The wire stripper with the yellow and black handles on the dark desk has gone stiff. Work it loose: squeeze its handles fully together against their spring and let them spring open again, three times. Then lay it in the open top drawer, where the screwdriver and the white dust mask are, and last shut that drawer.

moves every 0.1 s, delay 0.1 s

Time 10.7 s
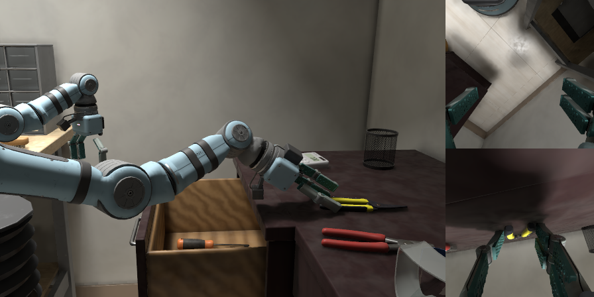C515 R555572436585552506503484599050e460554396 L404583525500600500423500564120e367545481

hold
hold
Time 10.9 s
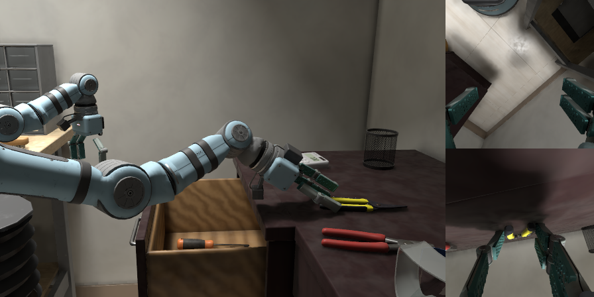C515 R555572436585552505503484599050e460554396 L404583525500600500423500564120e367545481

R500501500
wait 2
R500501499500500501516
R500501499499500501539
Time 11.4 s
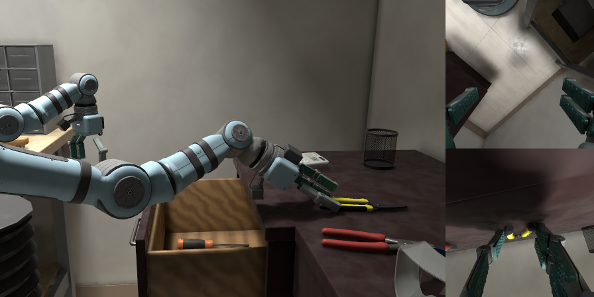C515 R555572436585552505503484599050e460554396 L404583525500600500423500564120e367545481

R502501501497500500500
R504502501496501500540
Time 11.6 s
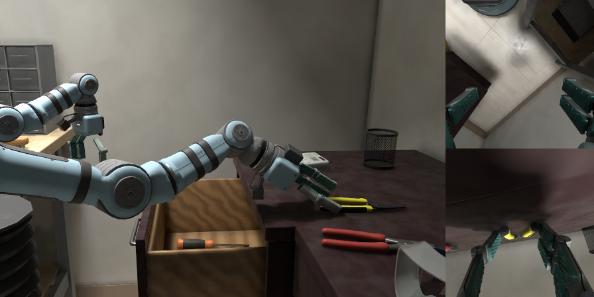C515 R555573436585552505503485599077e460553397 L404583525500600500423500564120e367545481

R505503501496501500527
R505503501496500500516
